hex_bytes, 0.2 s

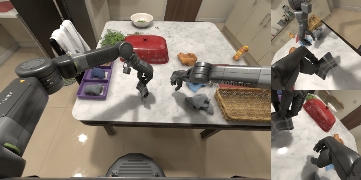R 227 536 427, 1 100 -4, -20 4 98, 26, tips 15 27 124, 21 67 125, 4 68 125, -13 68 122, -28 70 110. L 50 500 427, 0 100 -1, -100 0 -1, 0, tips 16 -38 124, 20 -52 126, 5 -52 126, -13 -47 122, -28 -49 109. Base. Head 0 52. Camera 642, 0 80 60, 100 0 0

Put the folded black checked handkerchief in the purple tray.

800800800800800800BC08008008008008008008008008008008008008008008007FF80E7E38028007E4FFF800800800800800800800800800800800800800800800800800800800800
